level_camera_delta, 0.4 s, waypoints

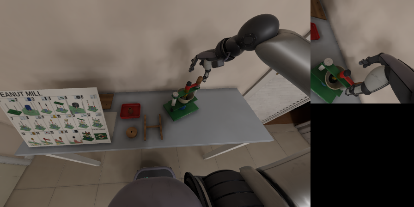R 177 275 352, 0 100 1, -46 0 89, 64, tips 13 0 105, 21 76 108, 6 78 106, -8 34 55. Base. Head -4 54. Camera 571, 0 81 59, 100 0 0

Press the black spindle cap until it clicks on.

R519473457500500500506t500498500i499504497m499503500r500500501 B500500500
